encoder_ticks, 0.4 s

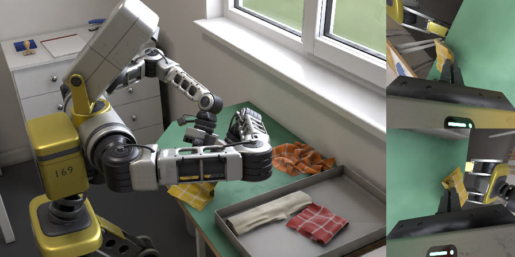R joints 91 28 -101 92 -58 97 138, 340 -102 55, -59 -2 -81, -78 -25 58, 4. L joints 93 22 -104 99 128 -68 -5, 315 -17 55, -49 -32 -81, 78 25 -57, 4. Torso joints 303. Base. Camera -156 -1078 875, 36 79 -50, 90 -44 -5
3078,2365,903,3098,1386,3155,3623,4,3110,2303,866,3179,3499,1273,1996,4,303,0,0,2048

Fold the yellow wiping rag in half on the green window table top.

3067,2330,902,3026,1363,3153,3584,0,3098,2300,864,3128,3482,1252,1959,6,303,0,0,2048
